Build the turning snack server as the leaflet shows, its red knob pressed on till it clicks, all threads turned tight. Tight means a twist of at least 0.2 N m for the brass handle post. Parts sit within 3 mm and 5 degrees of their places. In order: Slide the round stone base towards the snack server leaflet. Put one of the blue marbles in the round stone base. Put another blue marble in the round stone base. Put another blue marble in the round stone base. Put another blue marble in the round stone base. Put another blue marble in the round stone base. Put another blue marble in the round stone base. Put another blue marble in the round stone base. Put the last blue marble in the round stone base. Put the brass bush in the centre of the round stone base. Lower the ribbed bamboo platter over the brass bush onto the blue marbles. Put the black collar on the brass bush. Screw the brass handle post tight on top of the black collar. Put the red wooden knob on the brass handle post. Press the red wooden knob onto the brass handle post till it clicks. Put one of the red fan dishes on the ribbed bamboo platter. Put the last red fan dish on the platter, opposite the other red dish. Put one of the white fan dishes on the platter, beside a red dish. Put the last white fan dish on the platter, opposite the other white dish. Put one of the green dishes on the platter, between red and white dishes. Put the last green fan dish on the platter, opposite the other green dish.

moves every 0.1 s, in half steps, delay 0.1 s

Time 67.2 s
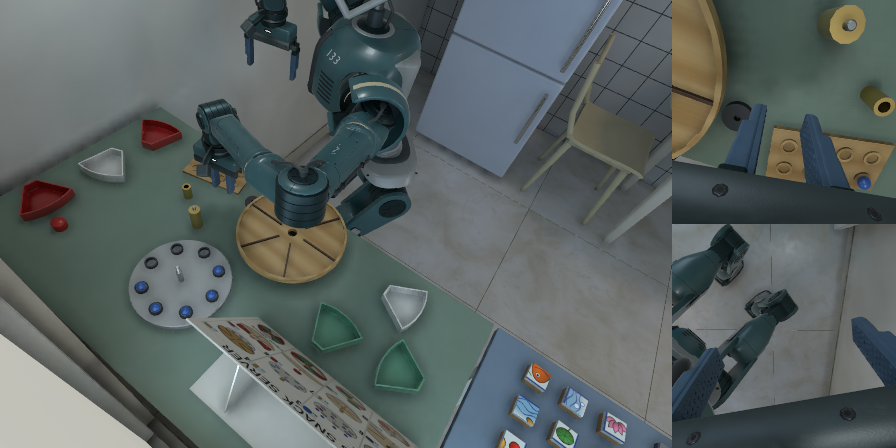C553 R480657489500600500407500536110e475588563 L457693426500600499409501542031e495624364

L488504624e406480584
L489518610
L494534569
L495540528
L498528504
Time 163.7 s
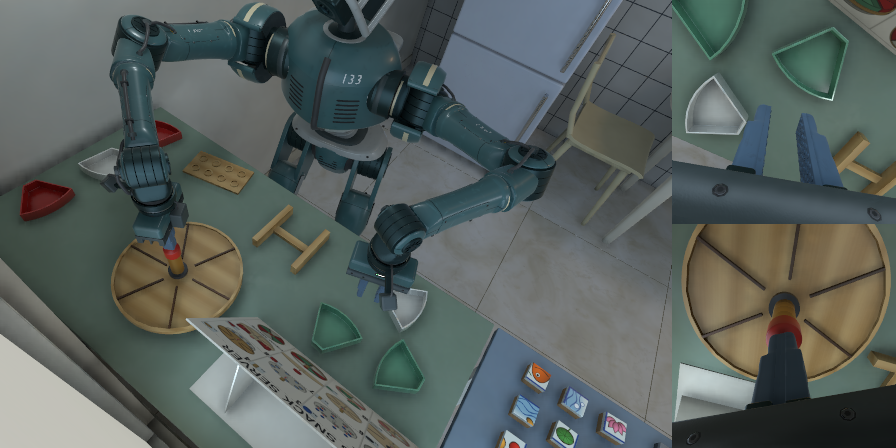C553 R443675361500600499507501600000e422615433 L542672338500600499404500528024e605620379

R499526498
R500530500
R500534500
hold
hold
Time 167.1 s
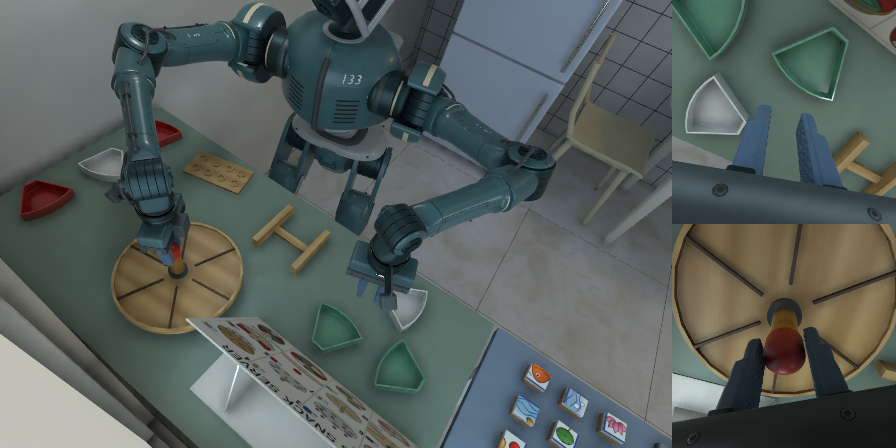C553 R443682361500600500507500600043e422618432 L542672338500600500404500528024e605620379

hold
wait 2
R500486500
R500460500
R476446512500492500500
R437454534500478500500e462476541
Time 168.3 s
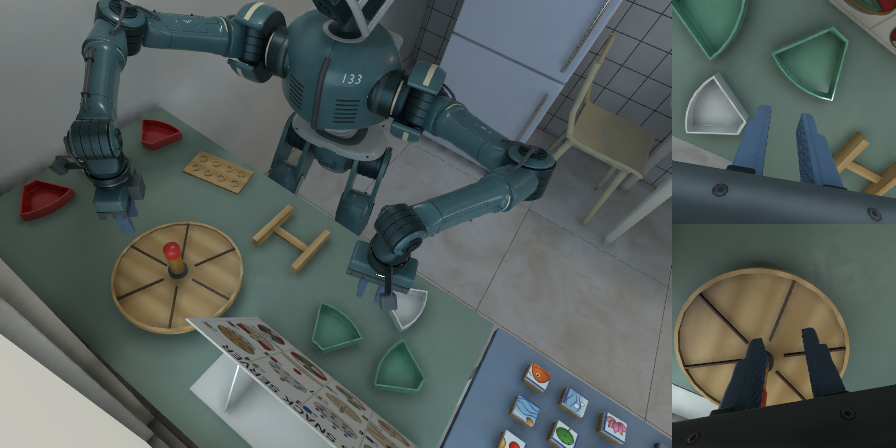C553 R416676374500600499478501597024e405617451 L542672338500600500404500528024e605620379

R381532561501462502500
R381532561501462502500
R379532562501462502500e471524552
R378532561501462502500e477522544
R379532559500462500500e482522534
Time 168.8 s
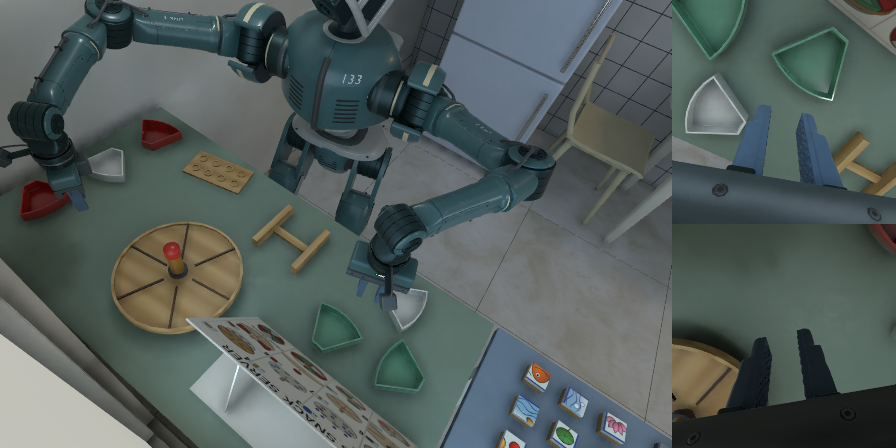C553 R381685392500600500443500582024e396624466 L542672338500600500404500528024e605620379

R388538557500462500500
R395548553501464502500
R423554540501474502500
R460554521
R488540505
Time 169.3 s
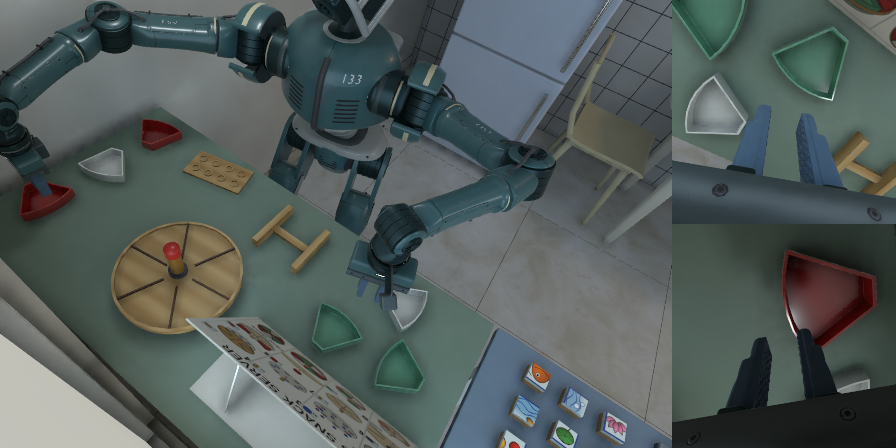C553 R358697404501600500424501565024e393632469 L542672338500600500404500528024e605620379

R499520498500498503500
hold
R500498500500500500500
hold
hold
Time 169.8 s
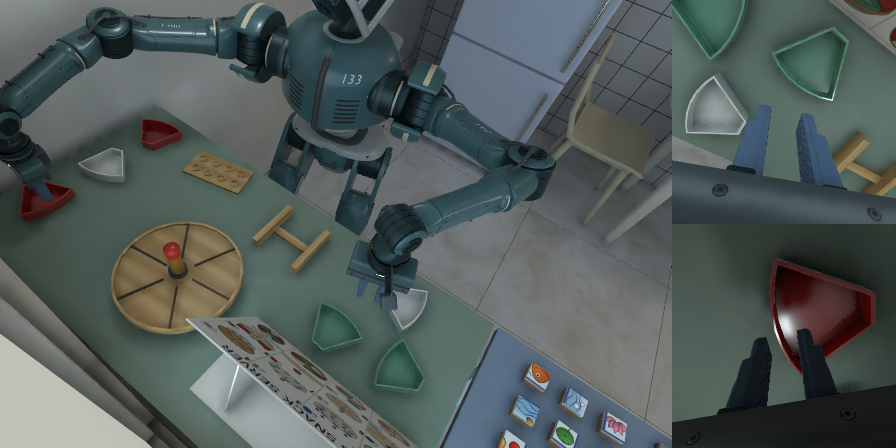C553 R358700404500600500424500565024e393633469 L542672338500600500404500528024e605620379

R506524495
R509546489
R506556492500502500500
R503546497500502500476
R500528500
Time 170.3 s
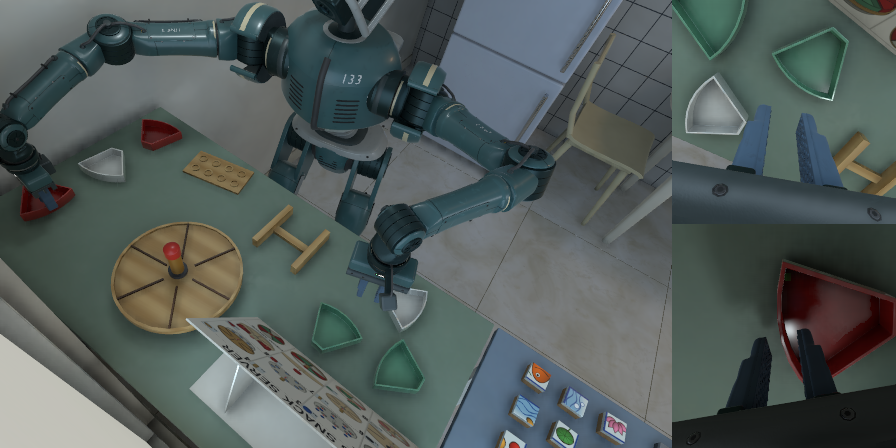C553 R359709402500600500424500565024e394637467 L542672338500600500404500528024e605620379

hold
hold
hold
hold
R501496502
R503474500e500482506
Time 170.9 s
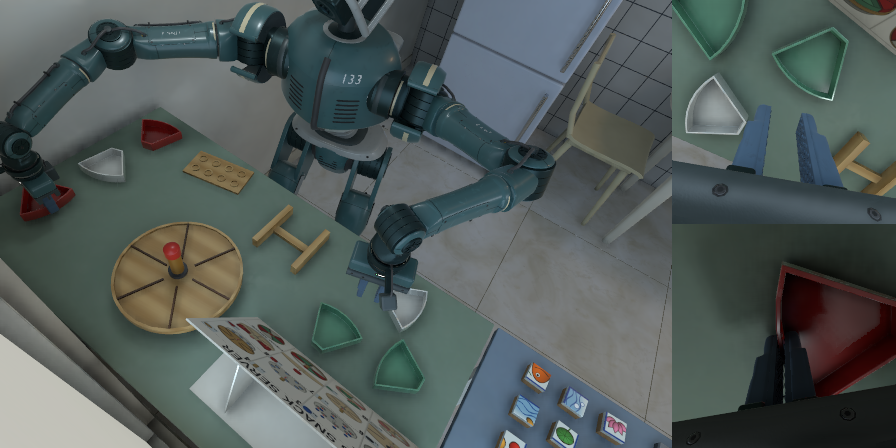C553 R359711402500600500424500565004e394638467 L542672338500600500404500528024e605620379

R510448496500498500500e499468508
R538426486500492500500
R568420475500486500500
R592426466500482500500
R606438461500482500500e508466493
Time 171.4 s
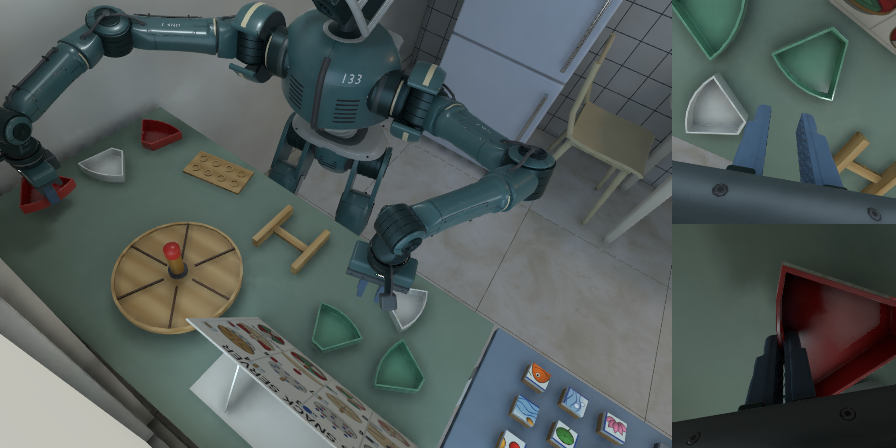C553 R369696399500600500420500560004e393629469 L542672338500600500404500528024e605620379

R614450460500480500500e511468482
R616456460500480500500e514470477
R618458459500478500500e518474466
R618458459500478497500e523472459
R618458459500478497500
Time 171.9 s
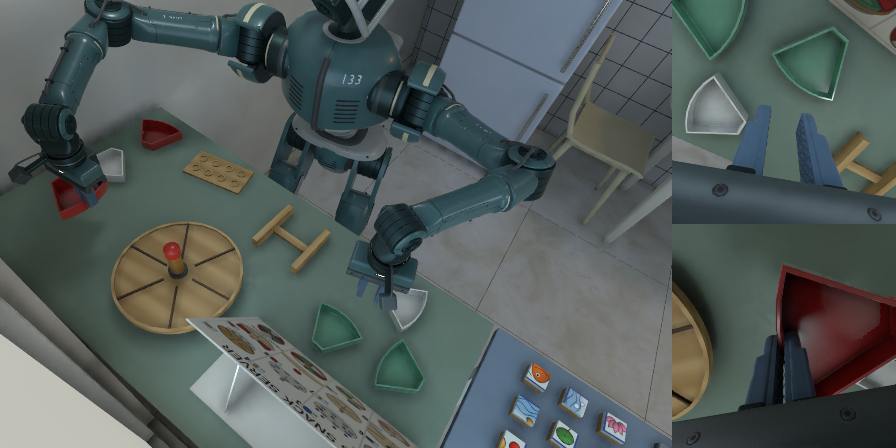C553 R399683388499600500410500544004e398621462 L542672338500600500404500528024e605620379

R618458459500478500500
R618458459500478500500
R618458459500478500500e545472442
R616458460500480500500e552470441
R616458460499480498500e558470442
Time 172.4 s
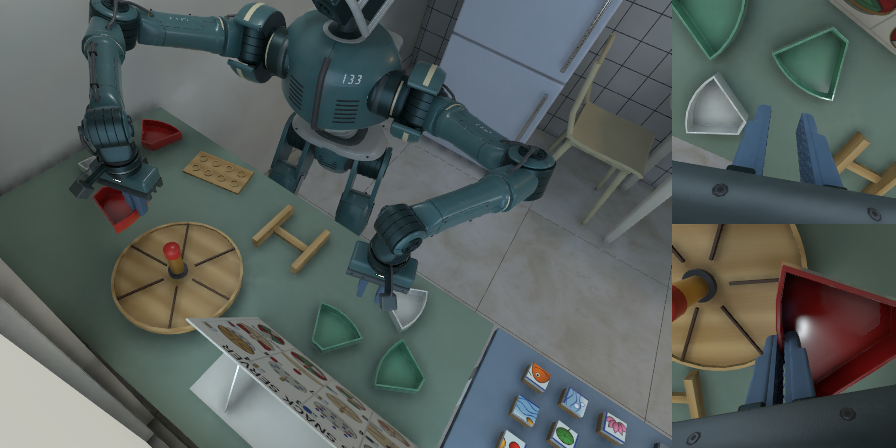C553 R430672378500600500403500525004e409614447 L542672338500600500404500528024e605620379

R616458460499478498500
R618460459500478500500
R619468458500476500500
R618484456500474500500e585496440
R605524459500476500500e578510446
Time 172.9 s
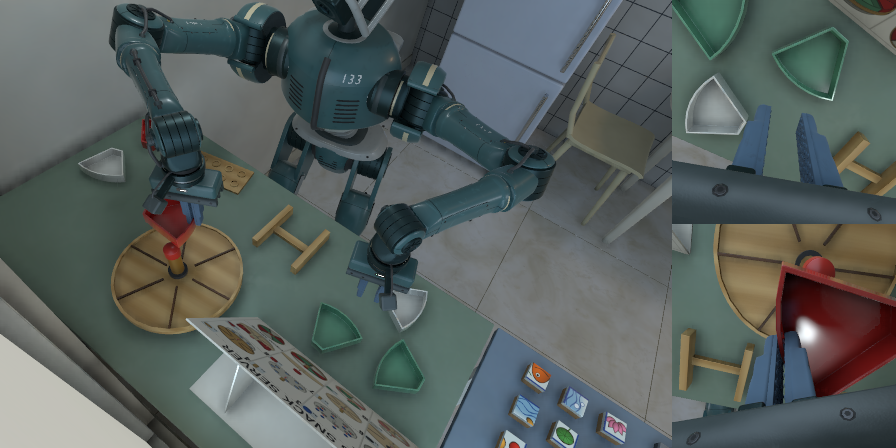C553 R464662365500600501400500502004e428611431 L542672338500600500404500528024e605620379

R585562464500480500500e563530454
R547594475e532546467
R514606485e507550481
R495588494497500500500
R493558498
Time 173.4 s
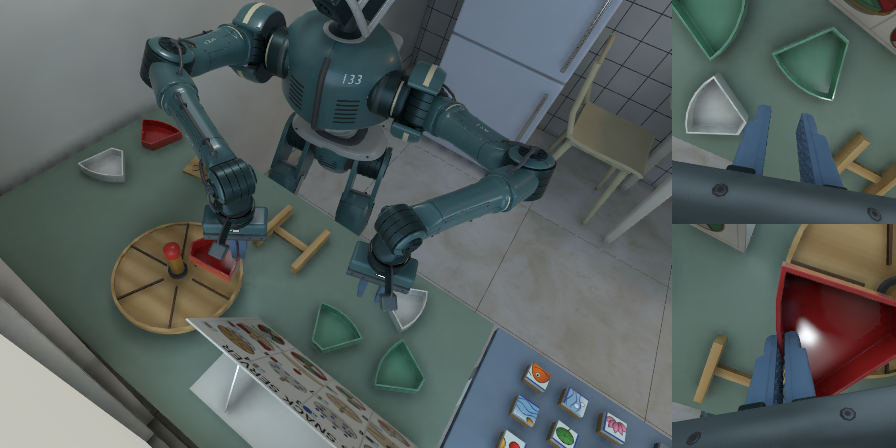C553 R476684359500600500400500493004e436621423 L541672338500600500404500528024e605620379

R494526500
R497510500
hold
hold
R498512513
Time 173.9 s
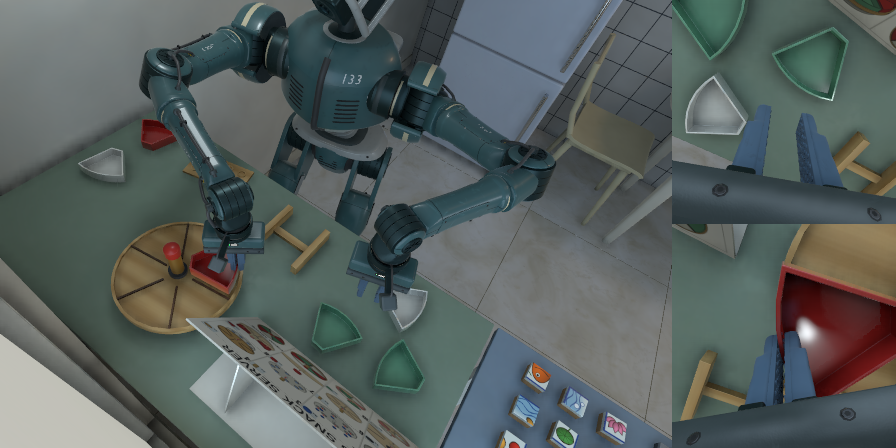C553 R475688359500600500400500493004e435623422 L542672338500600500404500528024e605620379

R495526525
R496538522
R498542510
R500540503
R500532500500500500514
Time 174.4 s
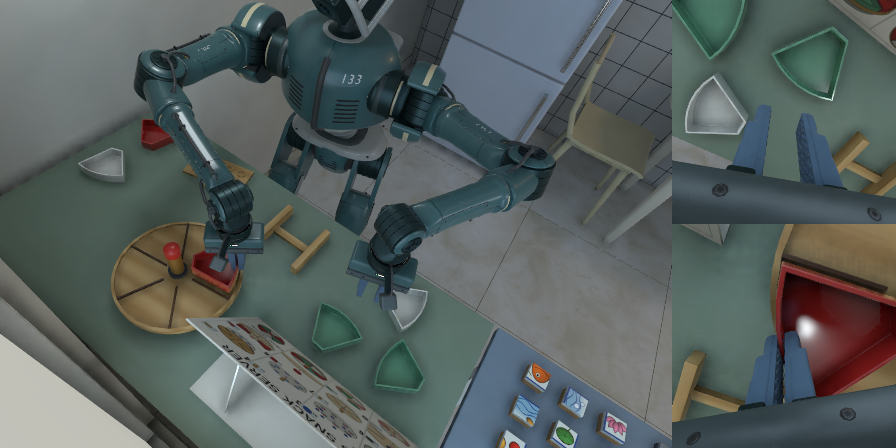C553 R474697363500600500400500493004e432627423 L542672338500600500404500528024e605620379

R500520500
hold
hold
R501496502
R501478502e503484500
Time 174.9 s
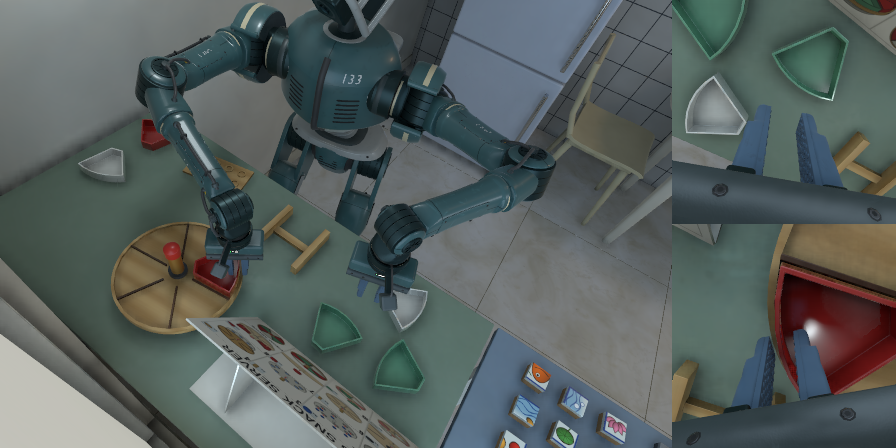C553 R474700363500600500400500493018e432628423 L542672338500600500404500528024e605620379

R500458500e501472504
R499452498
R498458501
R498476501
R500492500
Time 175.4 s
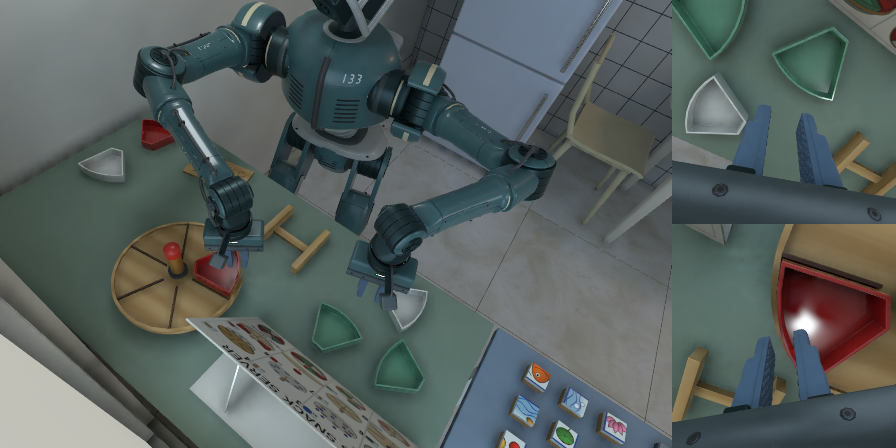C553 R474690363500600500400500493018e432623424 L542672338500600500404500528024e605620379

hold
hold
hold
B500503497
B499508491
B498514483
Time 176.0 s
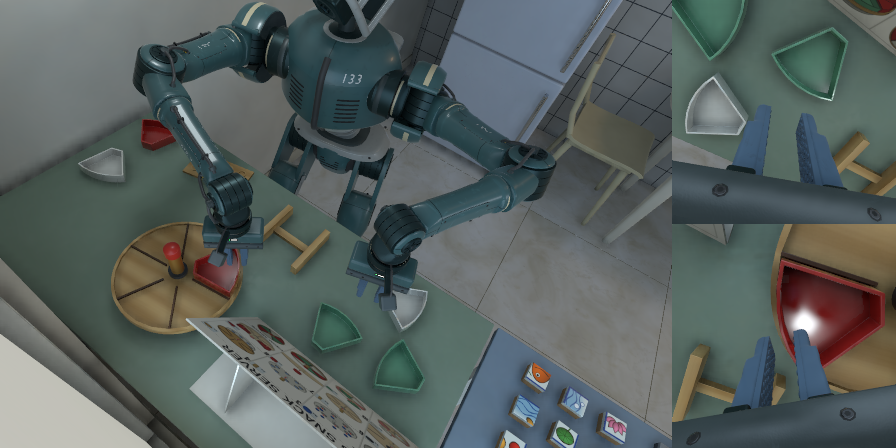C553 R474690363500600500400500494018e433623425 L541672338500600500404500529024e605620378

B497519477
B497524471
B496528466
B496532462
B496535459
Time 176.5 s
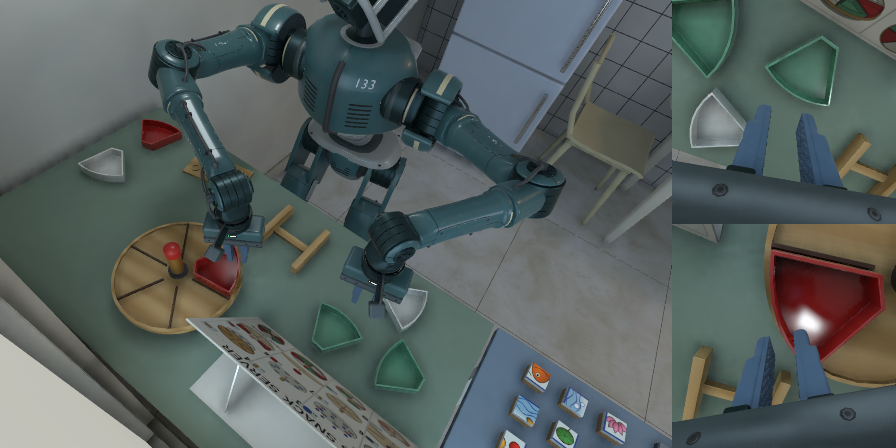C553 R475690366500600500400500507018e440623432 L538672333500600500409500541024e606620366

B496536457
B495537456
B495537455
B496536457
B496534459
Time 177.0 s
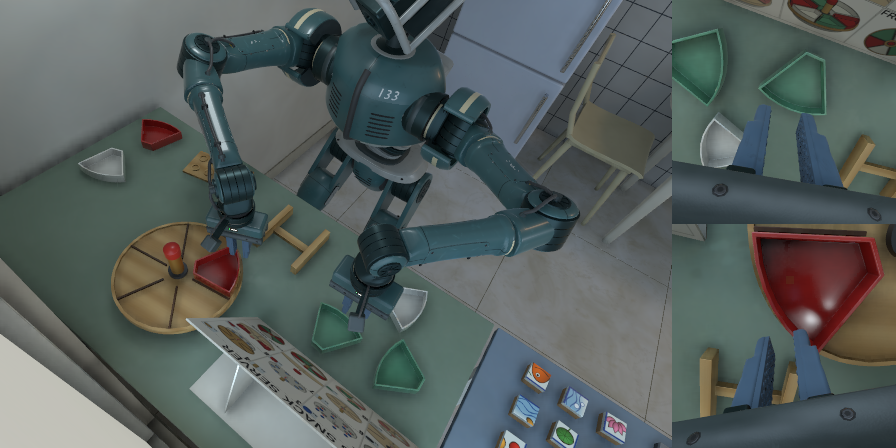C553 R475690370500600500403500523018e452623440 L532672326500600500416500555024e605620348

B496531462
B496528466
B497524472
B498519478
B498513484
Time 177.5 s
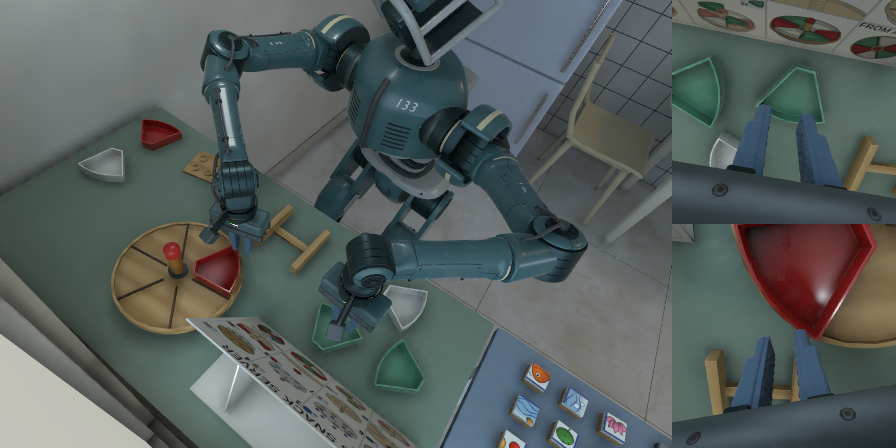C553 R476690372500600500405500533018e461623444 L528672323500600500422500563024e602620336

B499507491
hold
hold
R486500523500508500506
R468500549500518500500
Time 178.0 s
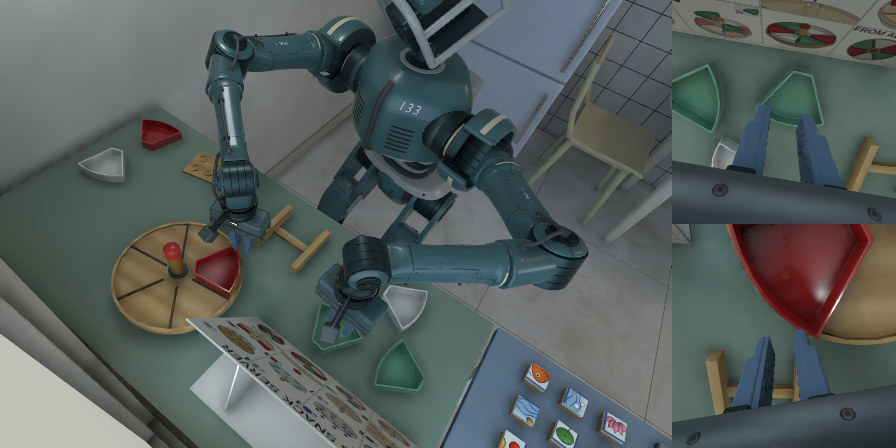C553 R474690375500600500407500538024e461622447 L528672322500600500423500564024e602620334

R446500578500530500500
R435502599500538500500e450482598
R428502612500544500500e454482611
R426500614502544499500e462488615
R425502615502544499500e470494618
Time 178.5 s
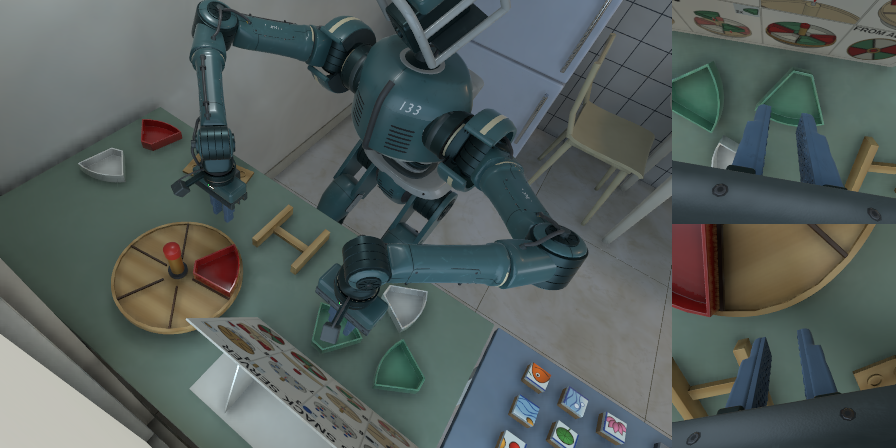C553 R457690402500600499427500568024e449619472 L528672322500600500423500564024e602620334

R425502615500544500500
R426502614500544500500
R425502615503544500500
R425502615503544500500e505512607
R425500615502544499500e512514603
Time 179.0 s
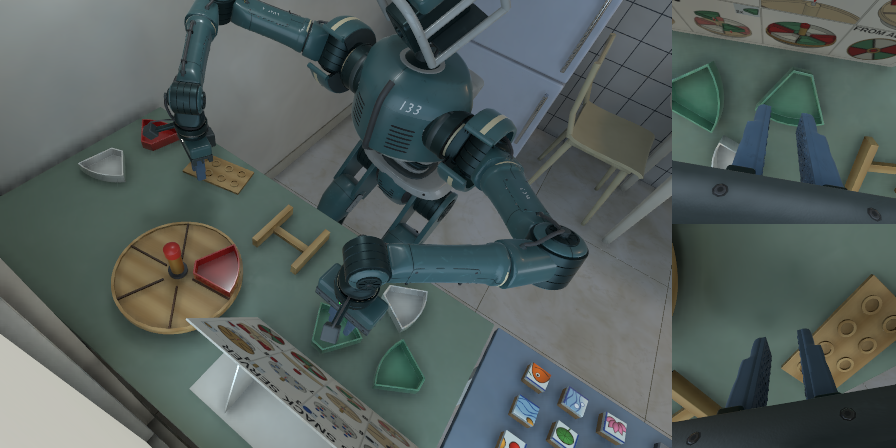C553 R439691430500600500456500590024e447621503 L528672322500600500423500564024e602620334

R426500614500544500500e518522601
R425502615501544502500e523528594
R425502615503544500500e525528581
R425502615503544500500e527526571
R425502615500544500500e527528562
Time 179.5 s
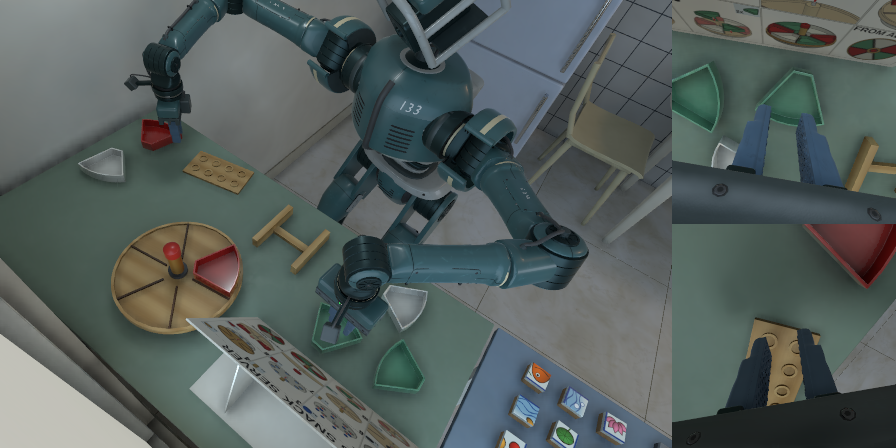C553 R420691460500600500495500600024e453628527 L528672322500600500423500564024e602620334

R426504614500544500500e526536554
R431514607501542502500
R441528594503536500500
R462538560501522502500
R483544526501508502500
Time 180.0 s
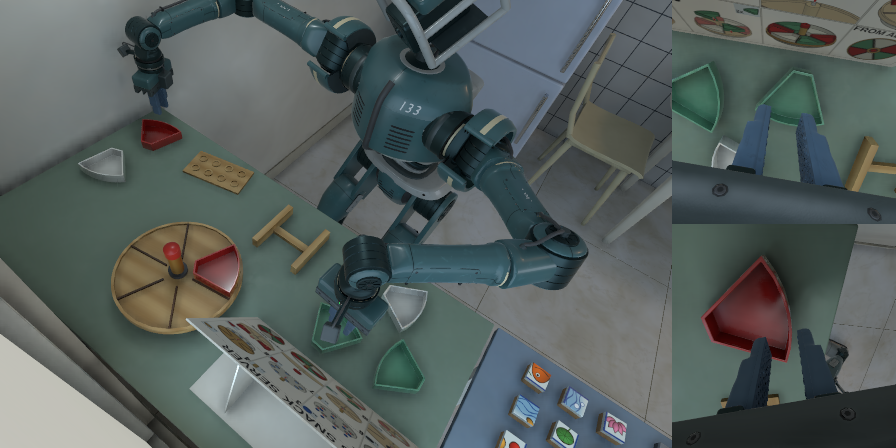C553 R404696485500600500528500596024e458635537 L528672322500600500423500564024e602620334

R497528505
R500510500
hold
hold
R505524490
R509548487
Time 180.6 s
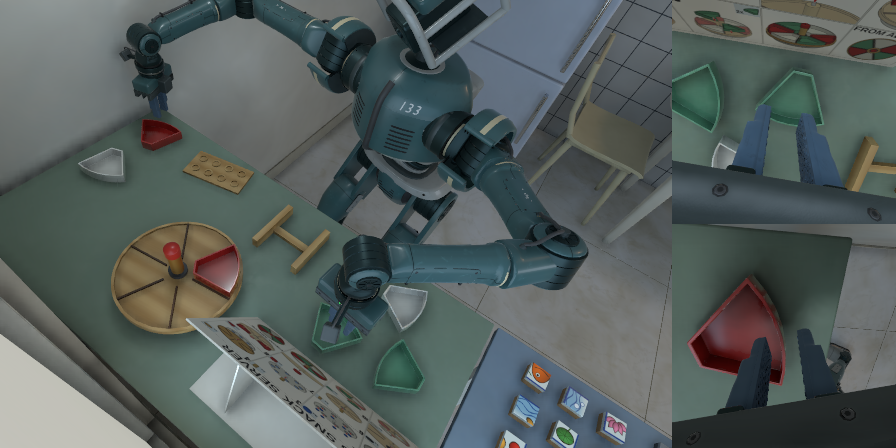C553 R404701485500600500529500596024e458636537 L528672322500600500423500564024e602620334

R506556489
R502548496500498500476
R500528500
R500510500
R500500500
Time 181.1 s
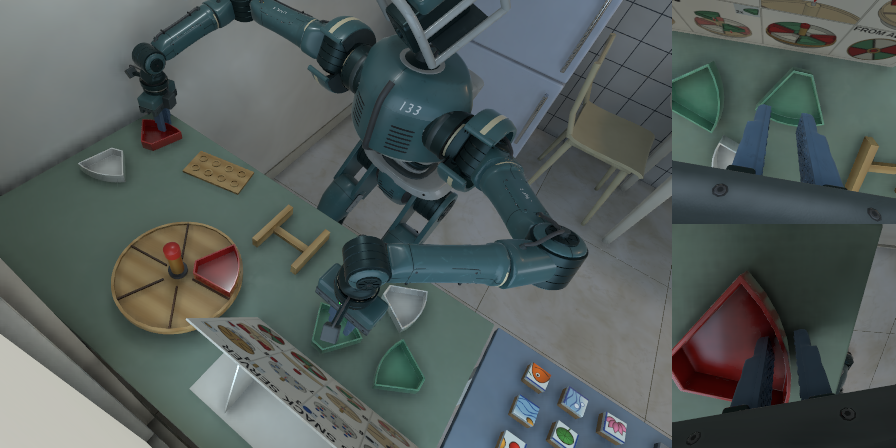C553 R405711484500600500528500596006e456637535 L528672322500600500423500564024e602620334

hold
hold
R500496500
R500474500
R499444498
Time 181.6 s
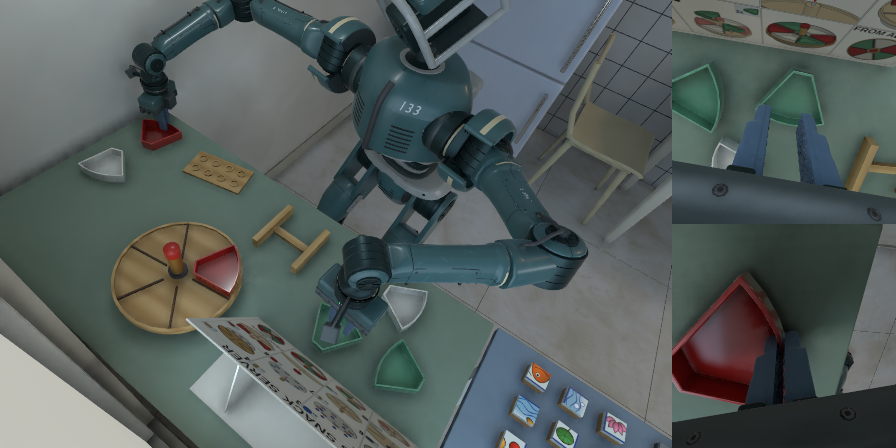C553 R405708484500600500528500596004e457637535 L528672322500600500423500564024e602620334

R499408498
R500384500
R500370500
R500368500
R500370497
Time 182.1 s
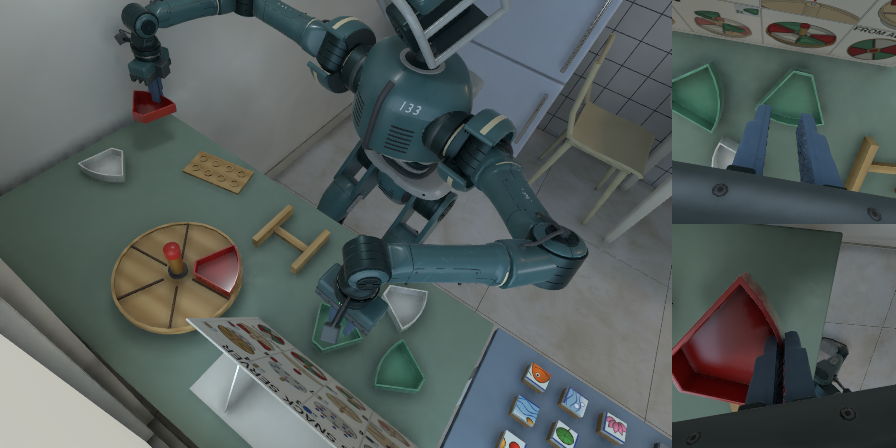C553 R404680484500600500528500596004e458634536 L528672322500600500423500564024e602620334

R500380497
R500408500
R500438500e495478488
R500470500e498486494
Re503490500
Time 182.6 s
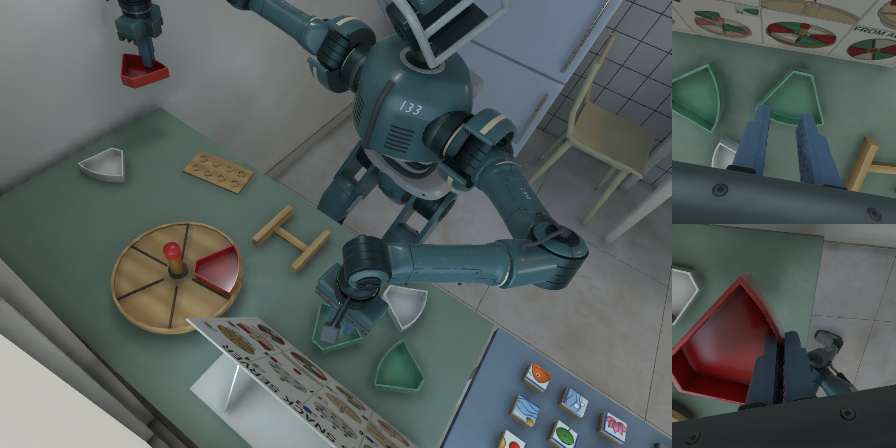C553 R405659484500600500528500596004e456628533 L528672322500600500423500564024e602619334

hold
hold
hold
hold
B501502506
B502503518
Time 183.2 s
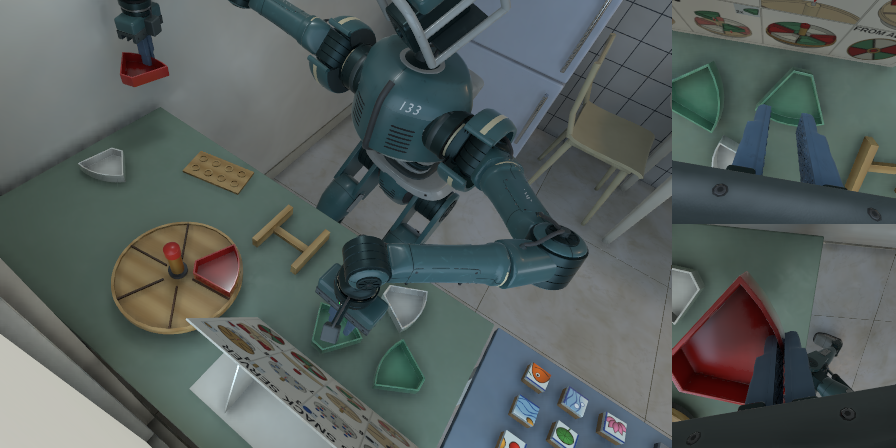C553 R404659483500600500527500596004e456627532 L528672322500600500423500564024e602620334

B504505533
B505507545
B506509556
B507511565
B508512572
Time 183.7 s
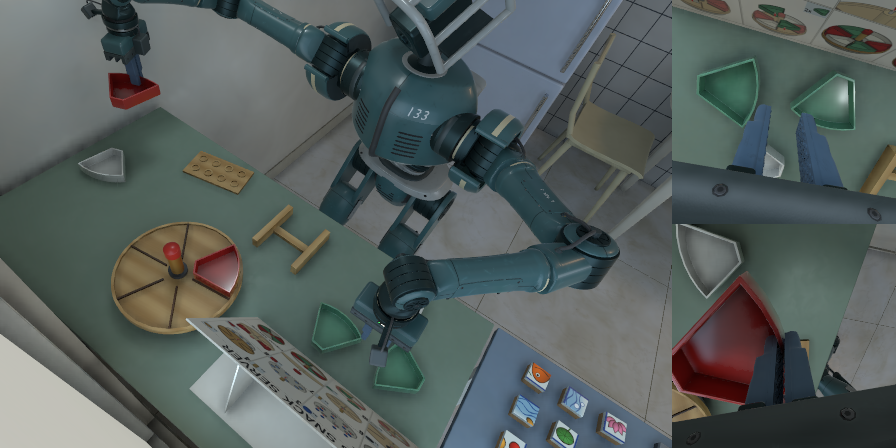C553 R403659454500600500513500599004e446627507 L550672313500600500414500552024e625620337

B508512575
B508512577
R500498500497502500500 B508512576
R500498500 B508512572
B508511566
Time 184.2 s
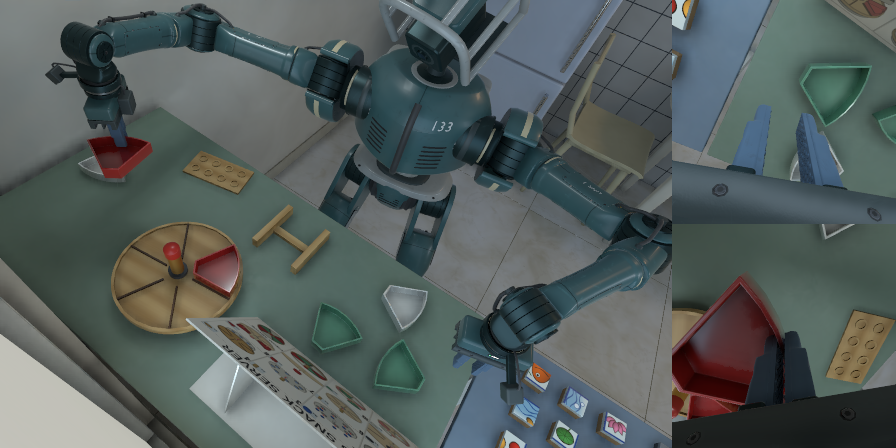C553 R413659401500600500486500599004e440627464 L593672306500600500404500526024e658620349

B507509558
B505507547
B503505534
B502503522
hold
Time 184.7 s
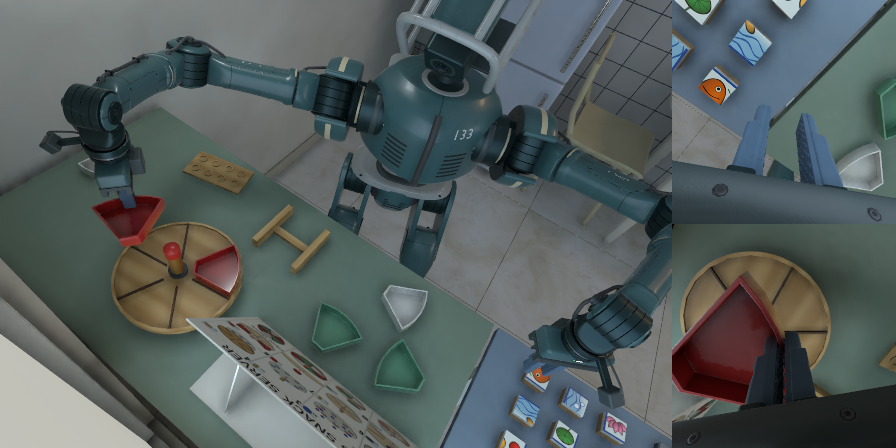C553 R427659369500600500469500595004e441627439 L620672307500600500400500509024e675620360

hold
hold
hold
hold
R492508494500482500500
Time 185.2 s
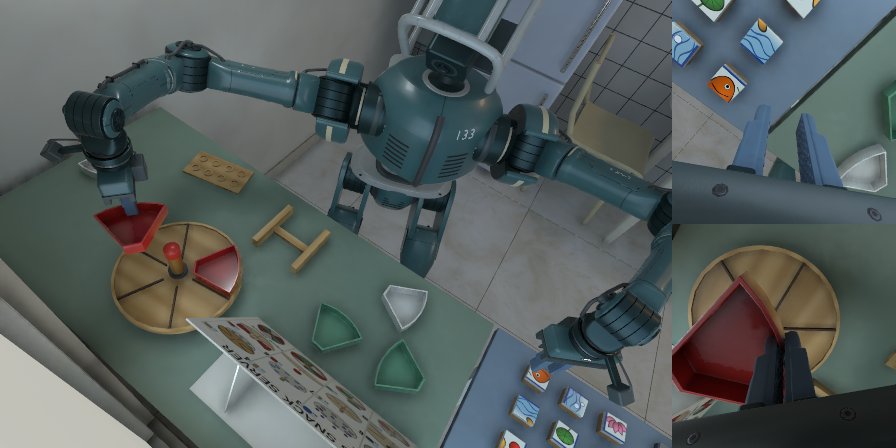C553 R427659368500600499468501595004e441627439 L621672308500600500400500508024e675620360

R482518489500462500500
R472528482500440500500
R465536475500424500500
R460540472500416503500
R460542472500412503500
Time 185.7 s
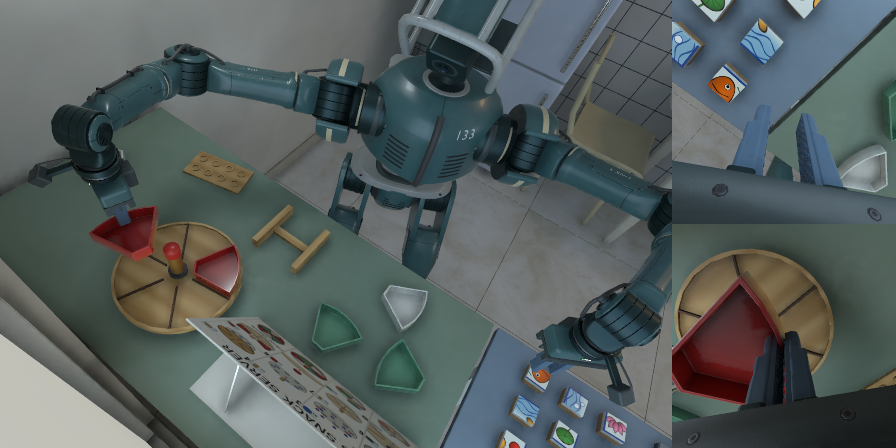C553 R420667363500600500423500563004e442628433 L621672308500600500400500508024e675620360

R461540473501410502500e507496465
R464544473500412500500e508496467
R473552478498424501500
R486562483498440501500
R499560490500466500500
